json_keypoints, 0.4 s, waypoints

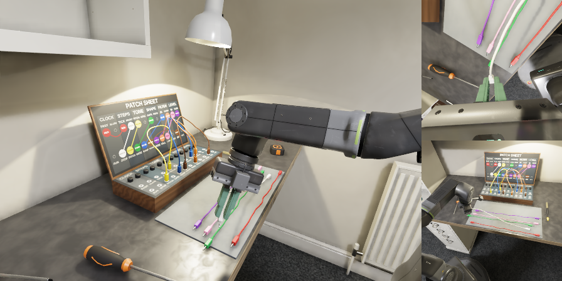R 415 149 846, -1 35 -94, -48 -83 -30, 10. Camera 66 427 1183, 78 -52 -33, -54 -84 5
{"arm": {"points": [416.6, 106.8, 958.9, 422.4, 160.8, 850.9, 408.2, 136.2, 841.9]}}

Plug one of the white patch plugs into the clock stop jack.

{"arm": {"points": [405.2, 117.1, 1000.0, 438.8, 159.5, 892.4, 437.0, 140.6, 886.2]}}
